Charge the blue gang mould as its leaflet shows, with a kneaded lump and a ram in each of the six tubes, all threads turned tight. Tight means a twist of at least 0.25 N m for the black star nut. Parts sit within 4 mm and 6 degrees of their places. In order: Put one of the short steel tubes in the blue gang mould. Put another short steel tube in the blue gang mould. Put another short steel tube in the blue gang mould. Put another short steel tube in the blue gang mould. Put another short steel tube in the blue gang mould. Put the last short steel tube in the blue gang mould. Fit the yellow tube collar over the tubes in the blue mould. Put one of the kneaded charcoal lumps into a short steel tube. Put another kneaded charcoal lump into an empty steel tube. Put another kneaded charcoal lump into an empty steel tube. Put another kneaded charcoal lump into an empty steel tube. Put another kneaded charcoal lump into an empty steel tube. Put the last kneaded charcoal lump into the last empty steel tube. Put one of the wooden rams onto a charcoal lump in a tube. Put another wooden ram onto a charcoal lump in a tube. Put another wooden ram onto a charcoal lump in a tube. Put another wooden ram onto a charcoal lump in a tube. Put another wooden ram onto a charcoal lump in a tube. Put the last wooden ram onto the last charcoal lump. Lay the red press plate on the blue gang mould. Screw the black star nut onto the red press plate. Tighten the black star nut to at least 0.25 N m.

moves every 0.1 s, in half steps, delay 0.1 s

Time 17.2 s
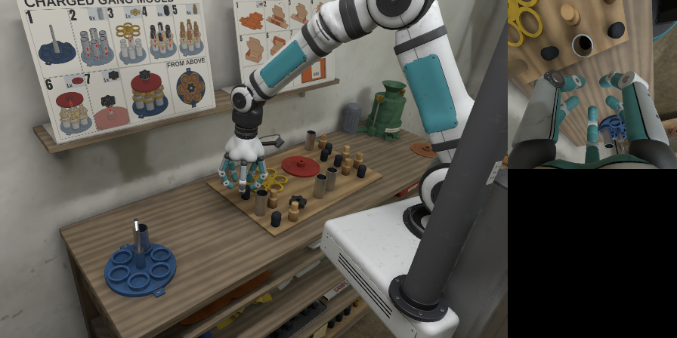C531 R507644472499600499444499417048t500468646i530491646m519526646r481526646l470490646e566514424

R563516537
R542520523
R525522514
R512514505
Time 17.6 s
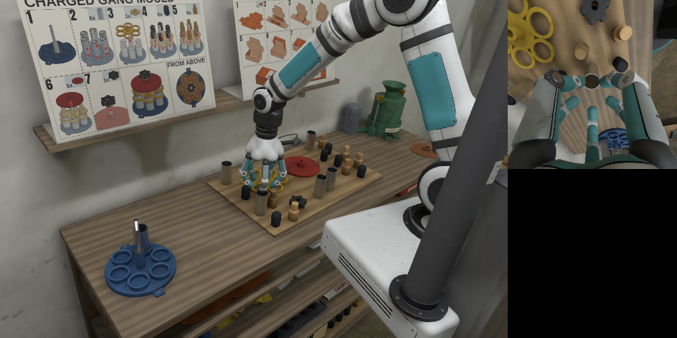C531 R516648478500600500446500416048t500468646i530491646m519526646r481526646l470490646e569514428

R506504502
hold
hold
R502498498
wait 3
R502516500
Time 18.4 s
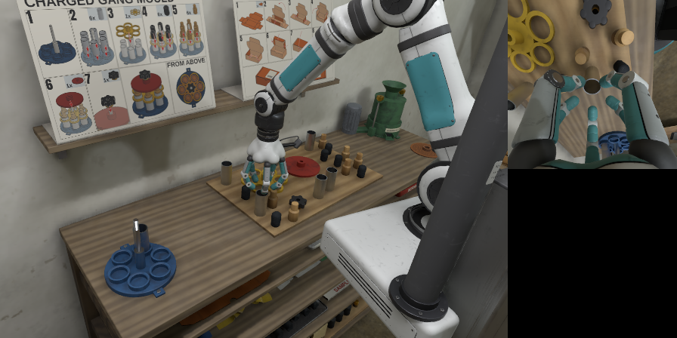C531 R517649478500600500446500416048t500468646i530491646m519526646r481526646l470490646e569514428

R502534500
R502540500
R502534500
R504518500
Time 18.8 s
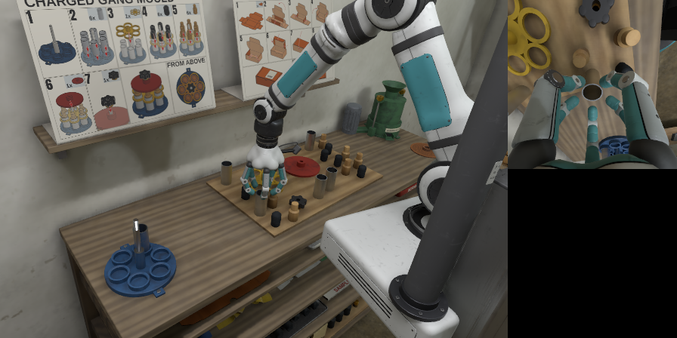C531 R517656478500600500446500416048t500468646i530491646m519526646r481526646l470490646e565517432

R504504500
hold
hold
R502500498t500503500i498501500m498498500r501497500l503501500
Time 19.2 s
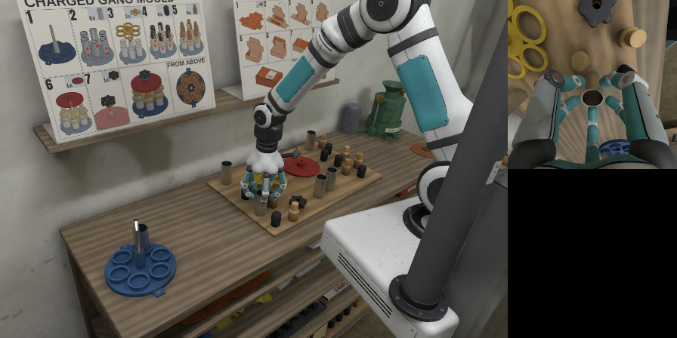C531 R517658478500600500446500416048t500468646i530491646m519526646r481526646l470490646e565518432

Rt500506500i494502500m496495500r504494500l506502500
Rt500509500i491503500m494492500r505492500l509503500
Rt500503500i497501500m498498500r502497500l503501500
Rt500504499i494502498m496495498r504495498l506502498
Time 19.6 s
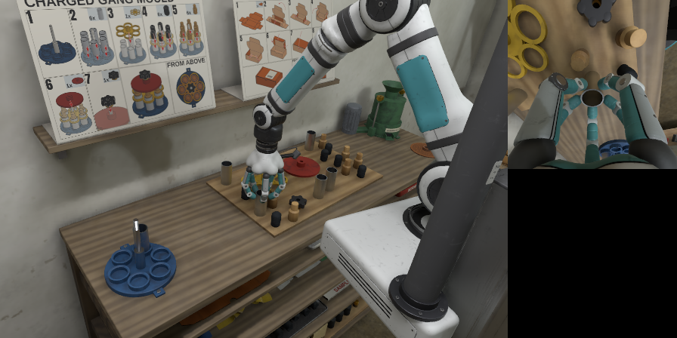C531 R517658478500600500446500416035t500475647i524493647m515520647r485521647l476492647e564518432

Rt500507497i490503495m494492495r506491495l510503495
Rt500509496i487504494m492489494r508489494l513504494
R500496498l512504494
R491484493r507490494
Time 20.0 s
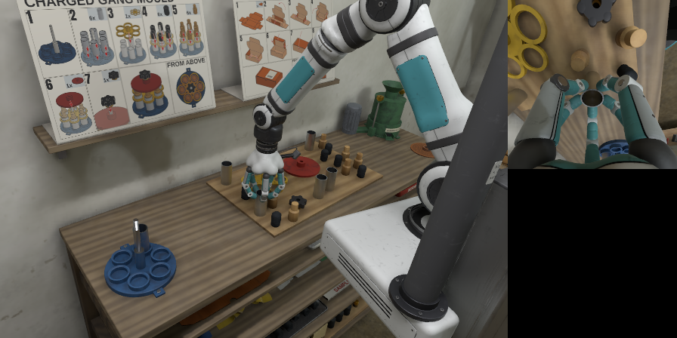C531 R517658478500600500446500416032t500476646i523493646m514519646r486520646l477493646e564518432

R476470482m494491495
R449466464500498500500
R422468448
R407468439500494500500
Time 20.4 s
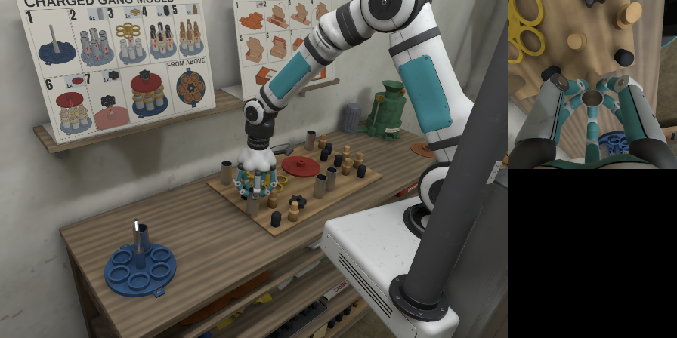C531 R506652471500600500446500416031t500476646i523493646m514519646r486519646l478493646e562517427

R400464434500490500500
R398462432498488502500
R398462432498488502500
R400464434500488502500
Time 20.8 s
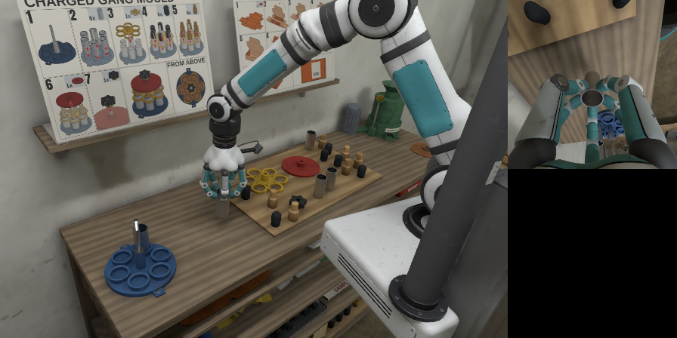C531 R483645457500600500453500412031t500476646i523493646m514519646r486519646l478493646e554519420

R400464434500488502500
R400464432498488500500
R398462432498488500500
R398462434500488502500
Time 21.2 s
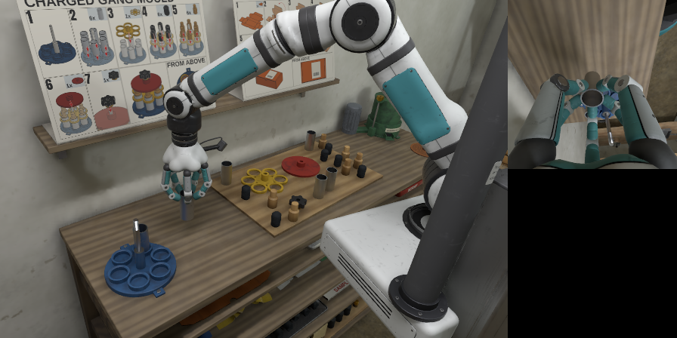C531 R460638443501600500462500408031t500476646i523493646m514519646r486519646l478493646e544525415

R400464434500488502500
R400468432500488502500
R400482434498488502500
R417522444498488502500
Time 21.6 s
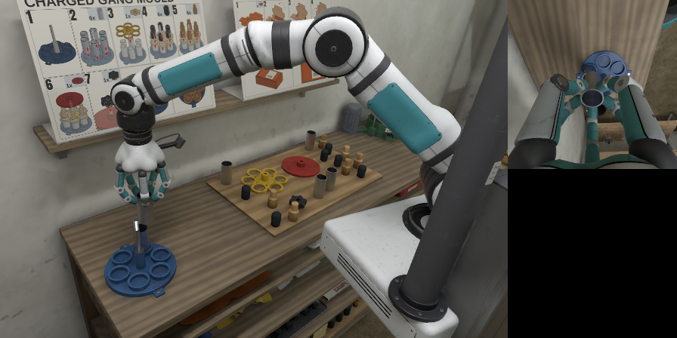C531 R437632429500600500470500405031t500476646i523493646m514519646r486519646l478493646e532536410

R441562459500492502500
R468576478500496502500
R489570493
R502552500
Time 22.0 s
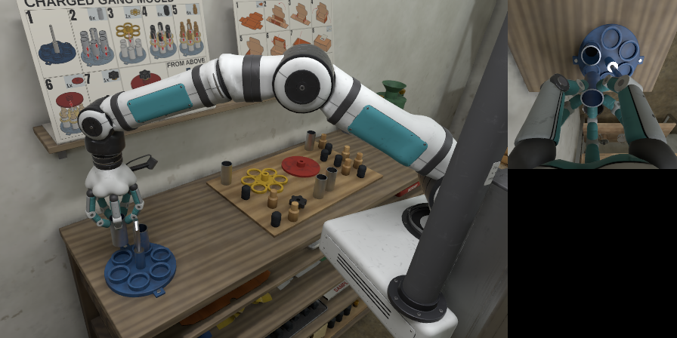C531 R428647424500600500474500403031t500476646i523493646m514519646r486519646l478493646e524549408

R506538500
R504518500
R502504500t500508496i488502494r506491495
hold
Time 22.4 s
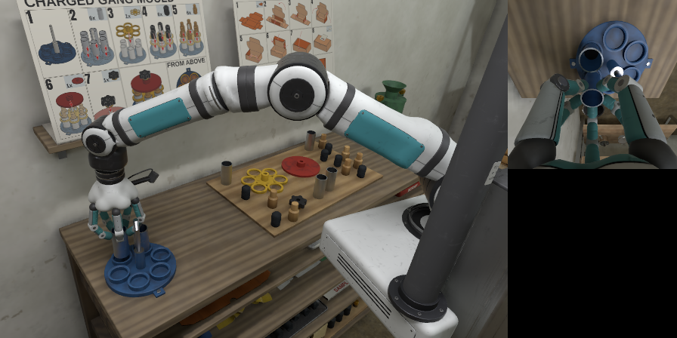C531 R428652424500600500474500403031t500476646i523493646m514519646r486519646l478493646e523551409

hold
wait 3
R502504500502500498500
R500510500
R500514498502500498500
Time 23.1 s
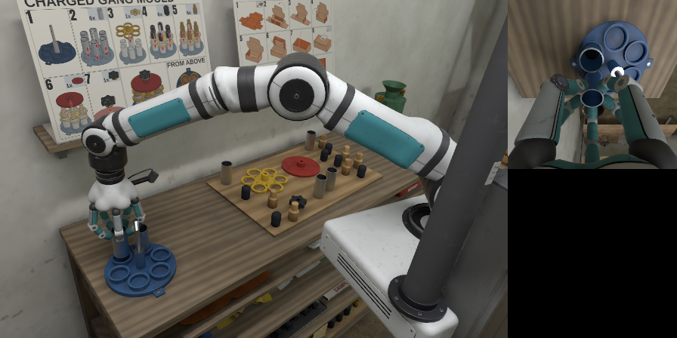C531 R428653424500600500474500403031t500476646i522493646m514519646r486519646l477493646e522552409

R502512498
R504510498
R504510500
hold
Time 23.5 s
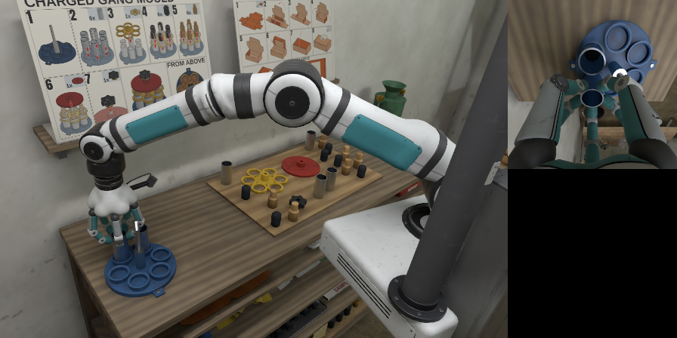C531 R428656424502600501474501403031t500476646i522493646m514519646r486519646l477493646e521555409

R502500500
hold
hold
R504498500t500506497i491502496m495494496r504493496l508503496
Rt500502499i497501499m498498499r502498499l503501499
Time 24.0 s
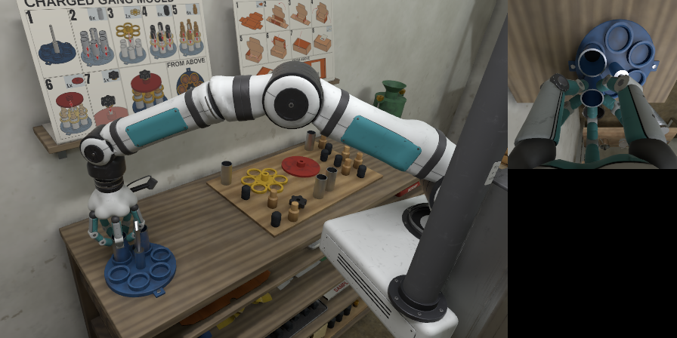C531 R428657424502600501474501403031t500476646i522493646m514519646r486519646l477493646e521555409

Rt500499500i501500500m501500500r500501500l499500500
Rm501500500
Rt500499500m501501500r499500500l499500500
R504494498t500499500i501500500r499500500
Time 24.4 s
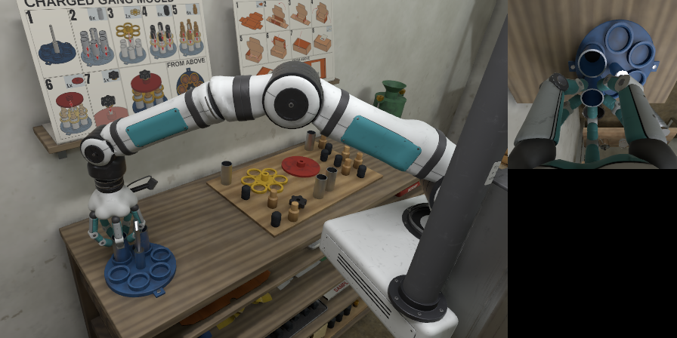C531 R428658424501600501474501403035t500475646i524492646m515520646r485521646l476492646e521555409

R504476500t500497500i503499500m501502500r498502500l497499500
R504454506t500495500i505498500m503504500r497504500l495498500
R506438530i505498500m503505500r497504500
R515434557t500497500r498503500l496499500
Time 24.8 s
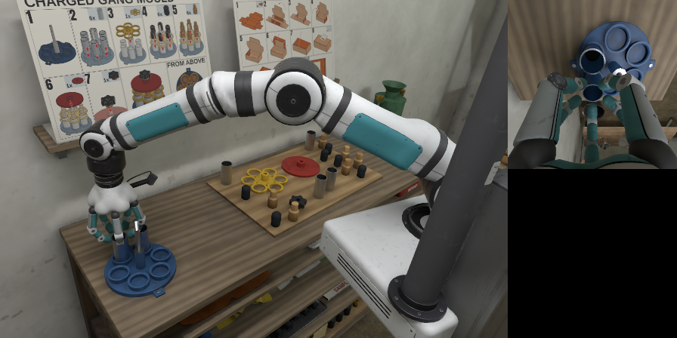C531 R428653424501600501474501403039t500472646i526492646m516522646r483522646l474491646e522553409

R533450586t500498500
R554472598
R581490590500498500500r500501500
R602494572
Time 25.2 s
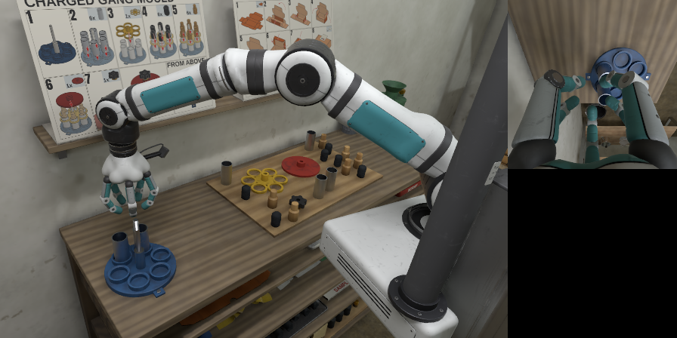C531 R435643441501600501474501403047t500468646i530490646m518525646r481525646l470490646e527546416

R613496559500498500500
R617496553500496500500
R617498553
R617498553
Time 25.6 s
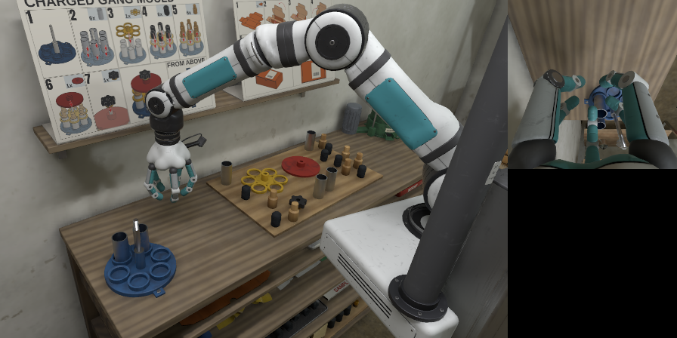C531 R461643456500600501476501403047t500468646i530490646m518526646r482526646l470490646e544527422

R617498553500498500500
R616498551
R618498551500498498500
R618498551500496498500
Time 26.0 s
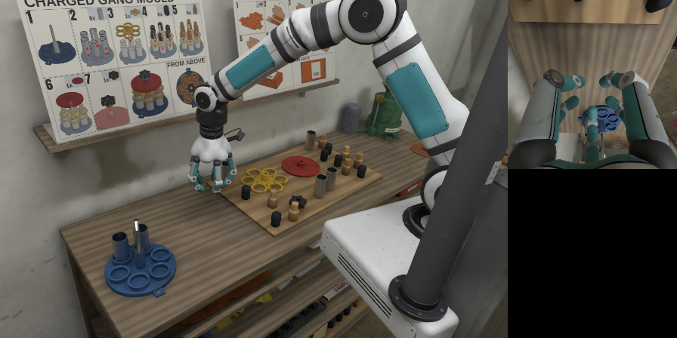C531 R486643467500600500478500403047t500468646i530490646m518526646r482526646l470490646e558518424

R617498553
R617498553
R617498553502498500500
R617498553502496500500
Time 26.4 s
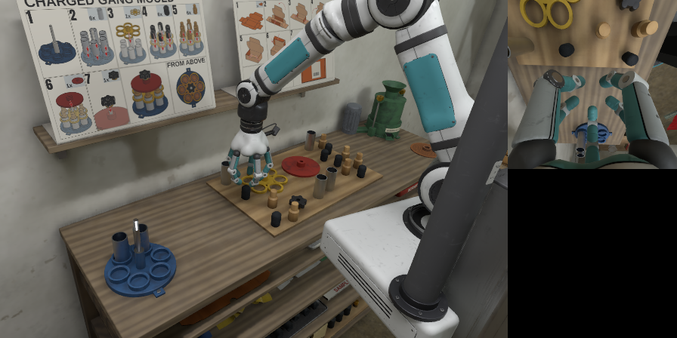C531 R508643477500600500479500402047t500468646i530490646m518526646r482526646l470490646e567514426

R616500551
R616500551500498498500
R617498553500498498500
R615500553500498500500
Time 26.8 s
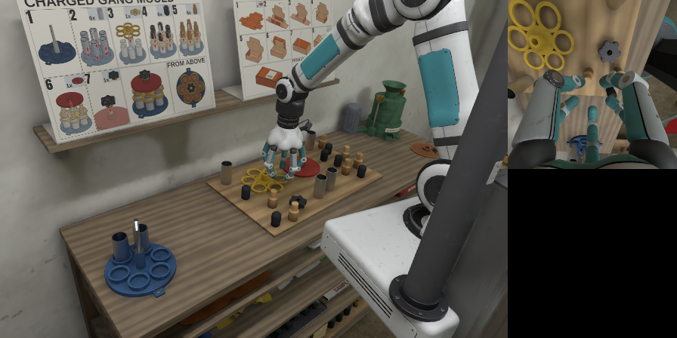C531 R537643490500600500482500402047t500468646i530490646m518526646r482526646l470490646e580510429

R608504551500498500500
R600508550
R582512544
R561516535
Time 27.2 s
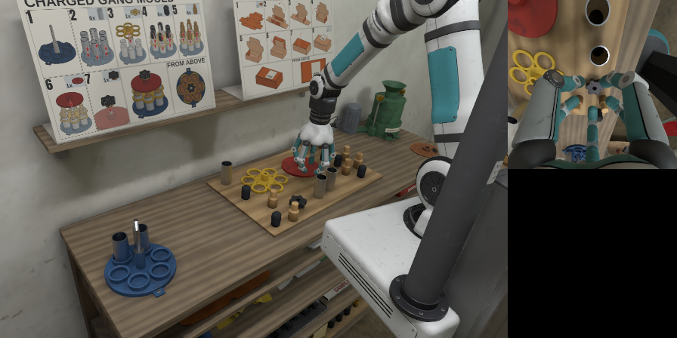C531 R559644500499600499483499402047t500468646i530490646m518526646r482526646l470490646e587511434

R540520521
R523522512
R510514505
hold
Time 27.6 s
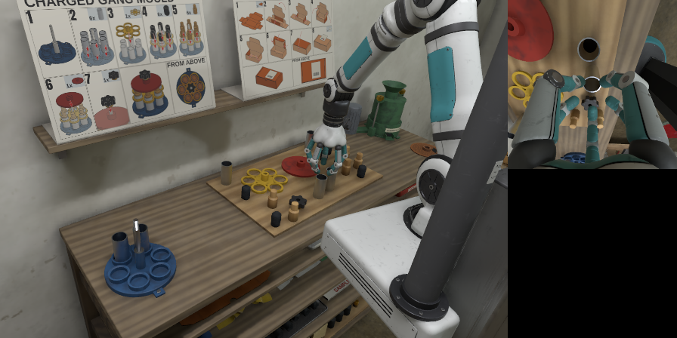C531 R566648504500600500483499402047t500468646i530490646m518526646r482526646l470490646e588513437

hold
R502498498
hold
hold
R500516498
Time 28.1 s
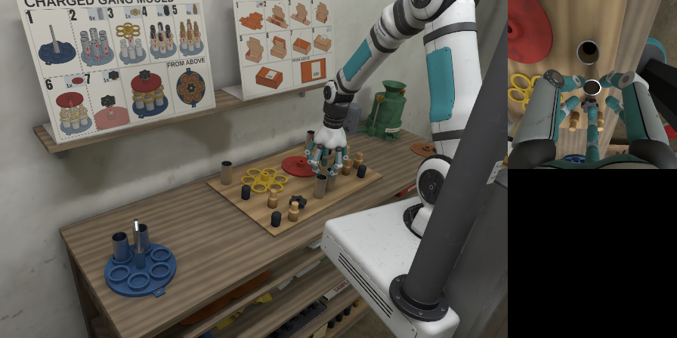C531 R567649505500600500483500402047t500468646i530490646m518526646r482526646l470490646e588513438

R498534498
R500540498
R500534498
R502518498
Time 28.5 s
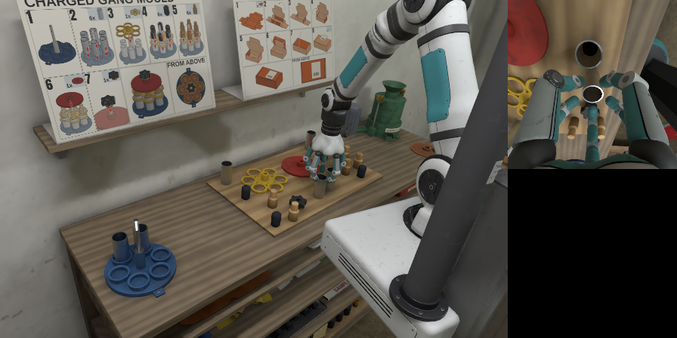C531 R566657505500600500483500402047t500468646i530490646m518526646r482526646l470490646e586516443

R502504498
hold
hold
R502500500t500501500i499500500r500499500l501500500
Rt500504500i496501500m498497500r502496500l504501500
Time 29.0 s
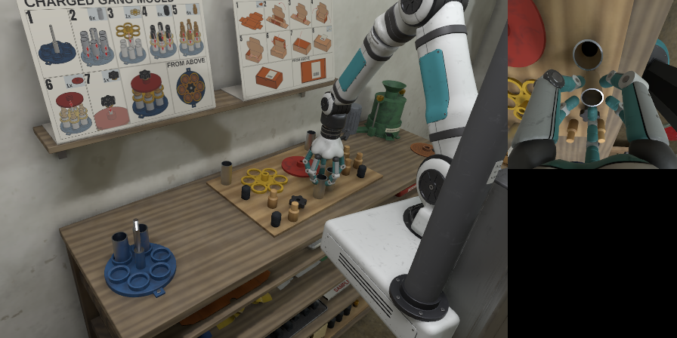C531 R566658504500600500483500402047t500468646i530490646m518526646r482526646l470490646e586516443

Rt500508500i493502500m496494500r504494500l507502500
Rt500510500i490503500m494491500r506492500l510503500
Rt500501499i498501499m499498499r502498499l502501499
Rt500503498i494502497m497495497r504494497l506502497
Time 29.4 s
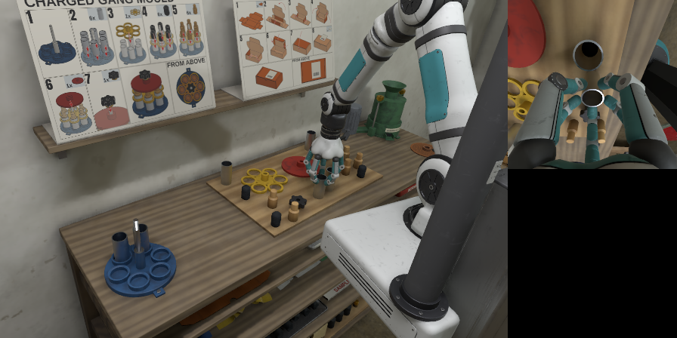C531 R566658505500600500483500402034t500476646i524492647m515520646r485521647l476492647e586516443

Rt500506496i490503494m494492494r507490494l510503494
R502496498t500508497i488504494m493490495r508489494l512504494
R500476498m493492496l511504495
R496454494m494492496r507491495
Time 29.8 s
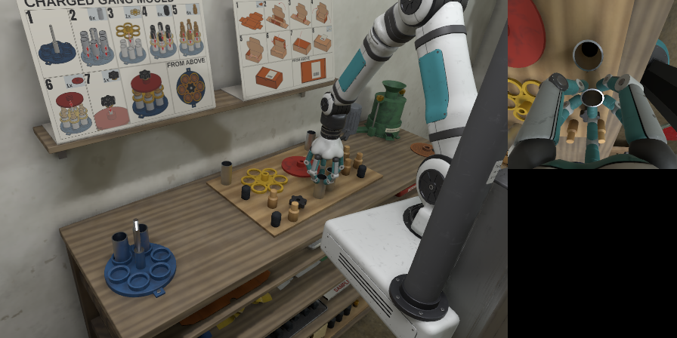C531 R566658504500600500483500402031t500476645i523492645m514519645r486519645l477492645e587516442

R474432480
R451424462
R425436446500504500500t500507497
R408456433500508500500
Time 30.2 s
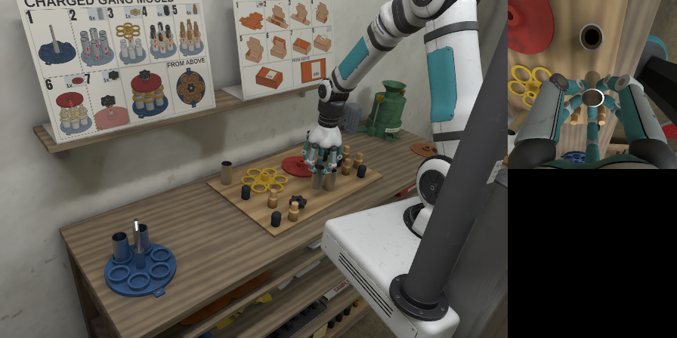C531 R558644499500600500482500402031t500476645i523492645m514519645r486519646l478492645e586509430

R400476428498512500500
R398488426498516500500
R396496426500520502500
R396498424500520502500
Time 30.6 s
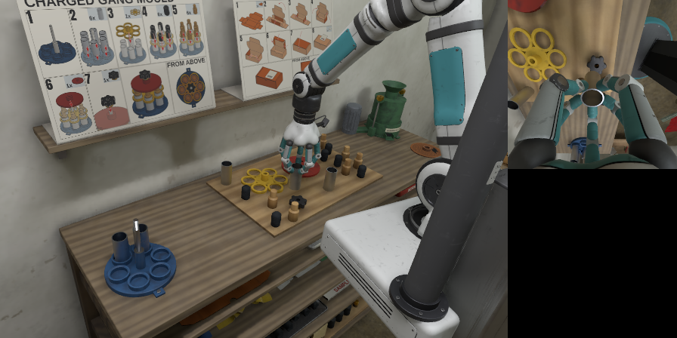C531 R539639486501600500474500403031t500476645i523492645m514519645r486519646l478492645e582508424

R398500424498520502500
R398500426498520502500
R398498426498520502500
R396498426498520502500
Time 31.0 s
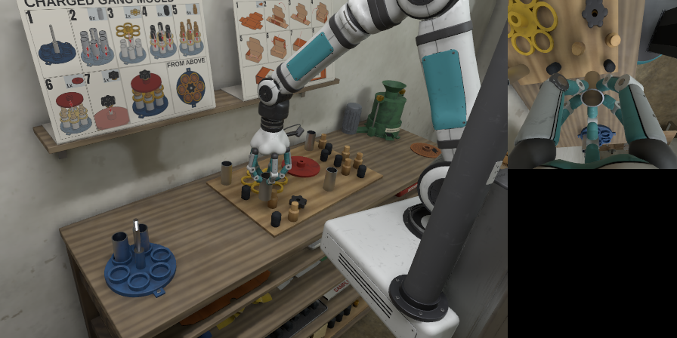C531 R513639469500600500458501409031t500476645i523492645m514519645r486519646l478492645e571510419

R396500424498520500500
R396500424500520500500
R398498426500518502500
R398498426498518502500
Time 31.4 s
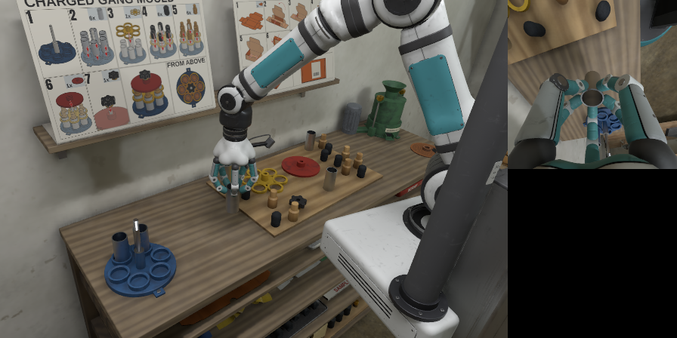C531 R489639453501600501445501416031t500476645i523492645m514519645r486519646l478492645e559514416

R398500426498518502500
R398504426500518502500
R404512429500514502500
R415522437498508502500
